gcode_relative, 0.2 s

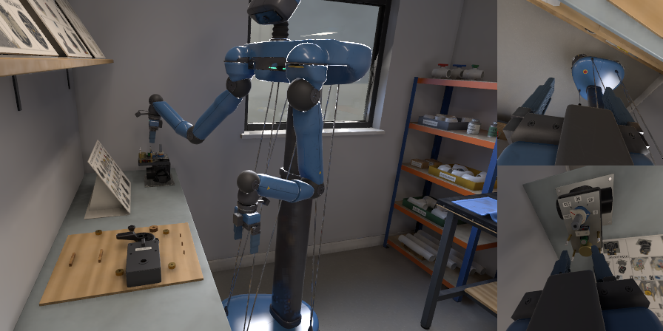R 328 -746 1115, 9 -20 -98, 25 95 -17, 43. L 299 234 954, 0 0 -100, 0 -100 0, 94. Base. Camera 836 1061 1541, -52 -80 -30, -85 53 4

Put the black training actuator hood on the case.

T1 G91 G1 X19.2 Y28.0 Z18.8 A-3.8 B-0.7 C5.4 S25.7
